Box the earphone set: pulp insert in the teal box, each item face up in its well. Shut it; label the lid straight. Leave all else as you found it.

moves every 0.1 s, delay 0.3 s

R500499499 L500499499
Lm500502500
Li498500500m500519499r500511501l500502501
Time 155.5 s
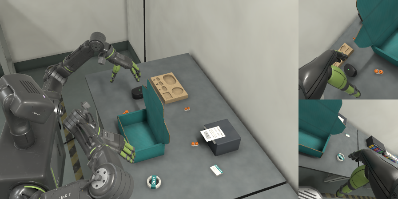C543 R472751446501600500600499507096t515488623i521606624m504606625r487607622l472604602e478693375 L474757560500600501400500492096t515512623i521394624m504394625r487393622l472396602e395759564

Li496500500m500544485r500542494l502524507
Li495500500m502554462r502563467l506554496
Lm502539457r503549448l507560468
Li498500500m502516471r502521458l505536455
Ll501510466
Lm500501494l500499485
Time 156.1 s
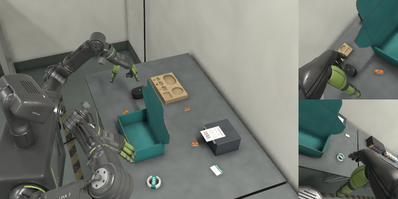C543 R472751446501600500600499507096t515488623i521606624m504606625r487607622l472604602e478693375 L474757560500600500400500492075t515512623i517395624m505449598r489451601l476440605e395759564

Lm500500495r500500498
R500497499 L500496499r500500498l500499497
R500491499e500491501 L500490499r500500498e500492500
R500483499e500483501 L500482499r500500498e499484500
R500477499e500479501 L500476499e500479500
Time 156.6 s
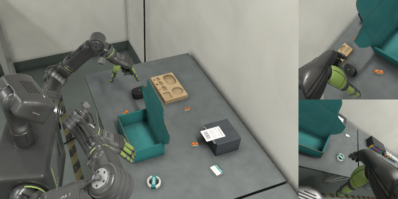C543 R472751446501600500600499507096t515488623i521606624m504606625r487607622l472604602e478693375 L474757560500600500400500492072t515512623i515394624m506457575r490461569l478461561e395759564

R500475499e499478500 L500474499r500499499l501500500e501477501
R500477499e499479501 L500477499r500499499e501479500
R500479499e500480501 L500480499e500481500
R500480499e500481502 L500480499e499482499
R500481499e500480502 L500480499e499482499
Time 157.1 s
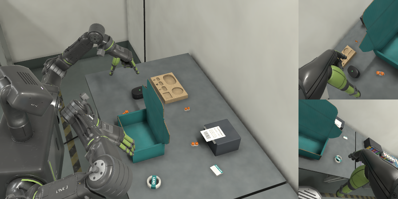C543 R472740446501600500600499507096t515488623i521606624m504606625r487607622l472604602e478684375 L474746560500600501400500492072t515512623i515394624m506456574r490460567l479461559e395750565

R500482499e501480502 L500481499e499482499
R500485499e502482503 L500485499e498485498
Re502490503 Le498493498
hold
hold
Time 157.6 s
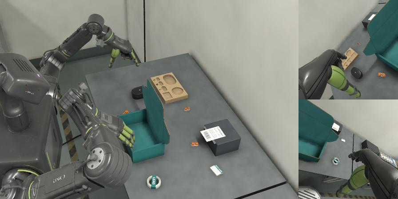C543 R472730446501600500600499507096t515488623i521606624m504606625r487607622l472604602e478673375 L474736560500600501400500492072t515512623i515394624m506456574r490460566l479461559e395739565

R499498499 L499497498
hold
hold
Le504505499
Le509510498
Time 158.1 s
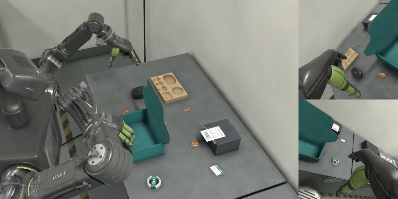C543 R472729446501600500600499507096t515488623i521606624m504606625r487607622l472604602e479671375 L474735560500600500400500492072t515512623i515394624m506456574r490460566l479461559e395737564

Le513514497
Le514513497
L500499499e514514496
Le515512496
Le518513495
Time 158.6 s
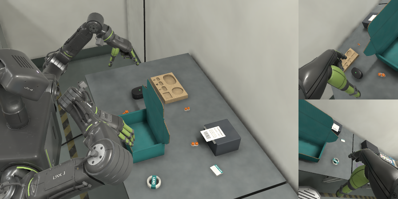C543 R472729446501600500600499507096t515488623i521606624m504606625r487607622l472604602e479671375 L474735560500600501400500492072t515512623i515394624m506456574r490460566l479461559e398741564

Le520514494
Le518511494
L500499498
hold
hold
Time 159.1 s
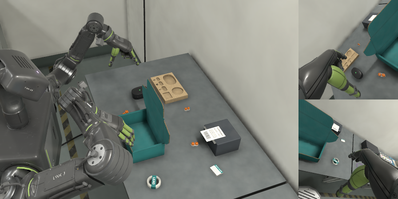C543 R472729446501600500600499507096t515488623i521606624m504606625r487607622l472604602e478671375 L474735560500600500400500492072t515512623i515394624m506456574r490460566l479461559e408748561

hold
R509503489500495500500 L507507504500497501500t500489502i500511502e493498501
R519507479500490500500 L516517509500493501500e484492504
R528511470501486500500 L523524512500489502500t500488500i500513499e485492504
R533514466501484500500 L528529515500487502500t500491496i500511492e494494503
R533517467500483500500 L530532518500486502500t500491492i500512486e501496502
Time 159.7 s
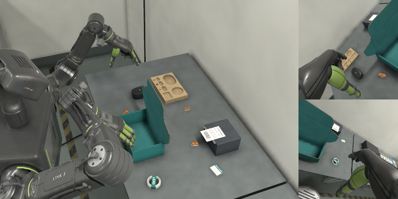C543 R474730445501600500599499510096t515488623i521606624m504606625r487607622l472604602e479672372 L475737561499600500400499490067t515509624i515398625m506456574r490460566l479461559e409749561

R530520471500482499500 L530534519500486502500t501488484i501511485
R526525478500481499500 L530533519500485502500t500490486i501510490
R523530482500482499500 L530533518500485502500t500489490i501510496e520502498
R525536485501482499500 L531532518499485502500t500495498i500502498e527509494
R527539487501483500500 L531532517499485501500t501488496i502510496m500500498r500500497l500500498
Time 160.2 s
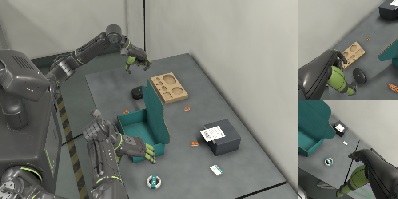C543 R491739428501600500592499539096t515488623i521606624m504606625r487607622l472604602e478690342 L490753569494600499406494468036t516490616i516421612m506456574r490460566l479461559e406745562

R523534489500486500500 L531532517500485501500t500497499i500502500m501500500r500500499l500501500
R517524492500489499500e495512491 L531533517499486502500t501499500m500500501l500500501
R509512495501494499500 L530532517499486501500t500501501i499498502m500500501r500500501l500500501
R502503498 L529530516499486501500t500493498i501508497m500500498r500500499l500499499
L524525513500489501500t500499500i500499500m499500500r500500501l501500500
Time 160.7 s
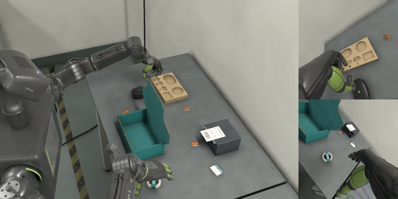C543 R505758421501600500575500566096t515488623i521606624m504606625r487607622l472604602e474708328 L507772580490599494419489443015t516475605i518433606m506456573r490460565l479461558e420748559

R499499499500500500500 L518518509500492500500m500500501r500500501l500500501
L510508504500495500500
L503501500
R498498499
hold
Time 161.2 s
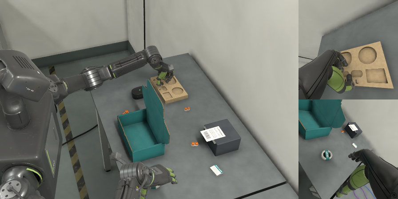C543 R507762420501600501571499571096t515488623i521606624m504606625r487607622l472604602e473709327 L521788588489599489434485427015t517474606i517432607m506457574r490460566l479461559e438751552

hold
hold
L500497499
R499498498 L499496498
hold
hold
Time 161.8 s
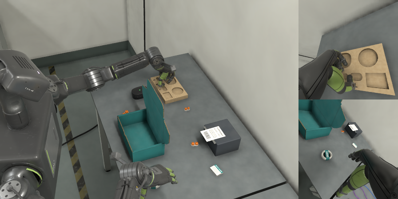C543 R507762419501600501571499570096t515488623i521606624m504606625r487607622l472604602e473709327 L522788589489599489435485426017t517475606i517430607m506456575r490460566l478461560e439751551

hold
L501506499
L502512498500500499500
L501509498
hold
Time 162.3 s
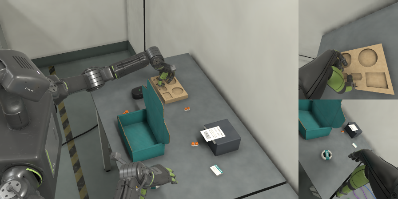C543 R507761419501600501571499570096t515488623i521606624m504606625r487607622l472604602e473709327 L522789588489599489435485426017t517475606i517430607m506456575r490460566l478461560e439751551

L499499499
hold
Lt501495500i501505500
hold
Li500505500
Lt500501500i500502500
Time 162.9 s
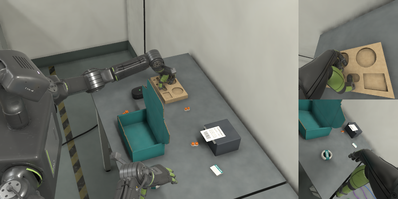C543 R507761419501600501571499570096t515488623i521606624m504606625r487607622l472604602e473709327 L522792588490599489435485426017t517475606i517430607m506456575r490460566l478461560e439752550

Lt500500499i500502499m500500499r500500499l501500499
Lt500497498i501504498m500500497r500500497l501500497
L499496499t500495498i501505498
L499485498t500494498i501506498m500500497r500500497l501500497
L500471495t500494498i501507498m500500497r500500497
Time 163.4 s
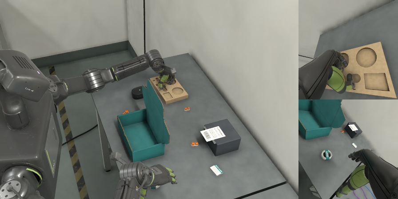C543 R507761419501600501571499570096t515488623i521606624m504606625r487607622l472604602e473709327 L522792588490599489435485426011t517472606i518435607m506457574r490460566l479461559e439752550

R499499499 L501462486t501493497m500500497r500500497l501500498
L502458478500501500500i501508497m500500497r500500497l500500498
L502457472m500500497r500500497l500500498
L503457469t501492497i502509496m500500497l500500498
L503458468500501501500t501490496i502510495m500500497r500499498l500499498
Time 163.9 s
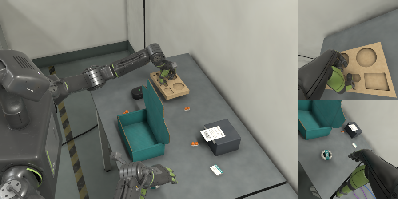C543 R507761419501600501571499570096t515488623i521606624m504606625r487607622l472604602e473709327 L523780584490599489435486426011t517472606i518435608m506456569r490460561l479461555e440750551

L503458468i502511495m500500497r500499498
L504458467t501489495m500499498l500499499
L504458468r500499499l500499499
L503458468500501500500m500499499
L503458468e520479491
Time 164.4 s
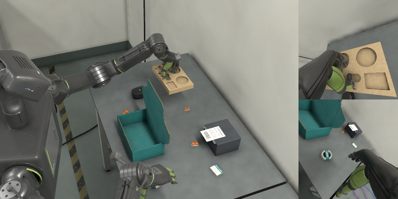C543 R507761419501600501571499570096t515488623i521606624m504606625r487607622l472604602e473709327 L525755566490599490434486426011t518472607i518436608m506456564r490459557l479460552e449743549

L503458468499501500500t501492496i502508496r499499499l500499499e514467499
L503457467499501500500t500493497i501507497e506455507
L501458467t500492496i501508496r499499499e501448509
Re500499500 L497461467t501491496i502510495r500499500e499450506
Re500498500 L487468465t501490496e492456507
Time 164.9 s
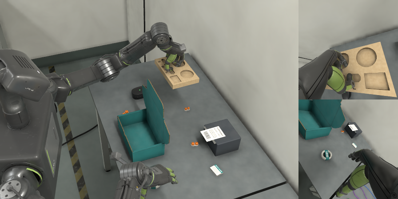C543 R507761419501600501571499570096t515488623i521606624m504606625r487607622l472604602e473708327 L527735550490599490433486427011t518471607i518436608m506455563r490458556l478458551e456733546

L476477463t501489495i502512494r500499500e486462509
L467488464e480470512
L462495465e478476512
L460498466499501500500e480478509
L460499466e483480506
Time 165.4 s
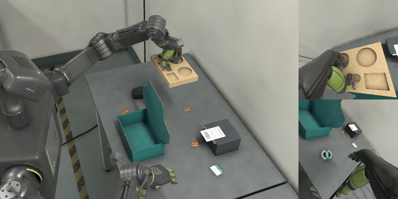C543 R507761419501600501571499570096t515488623i521606624m504606625r487607622l472604602e473708327 L520718531490599491433486427011t517471607i517436608m506455563r490457556l478458551e453708551

L460498465e487479502
L460498465499500501500e490478499
L460498465e493479497
L460499465e495479495
L461502465e494475492
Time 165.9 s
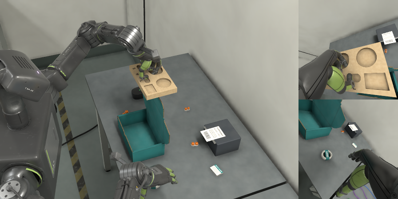C543 R507761419501600501571499570096t515488623i521606624m504606625r487607622l472604602e473708327 L499718513490599491432487428011t517471607i517436608m506455563r490457556l478458551e443696555

L464508468e492473491
L476524479e491481495
L491539492e493493500
L502547503e499508505
L508548509e504519508
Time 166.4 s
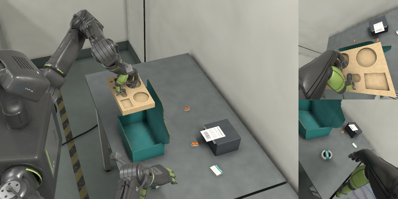C543 R507761419501600501571499570096t515488623i521606624m504606625r487607622l472604602e473708327 L479721496491599491433487427011t517471607i517436608m506455563r490457556l478458551e439682552

L510549510e507524508
L510548510e506524508
L509547510500501500500e506525506
L509546509e507528506
L508542508e507524503
